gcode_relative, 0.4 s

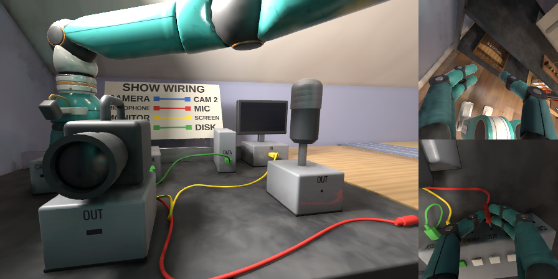R 591 70 830, 1 1 -100, 21 98 1, 7, tips 0 -13 145, 12 9 146, -12 12 146. L 237 236 547, 68 -18 -72, 23 -87 44, 40, tips 0 29 145, 12 -28 146, -12 -28 146. Base. Camera 178 -32 938, 93 -35 -12, -35 -94 0

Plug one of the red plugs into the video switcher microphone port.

T1 G91 G1 X1.1 Y-0.1 Z-0.3 A0.0 B0.0 C0.0 S0.0
T2 G91 G1 X0.0 Y0.0 Z0.0 A0.0 B0.0 C0.0 S39.8
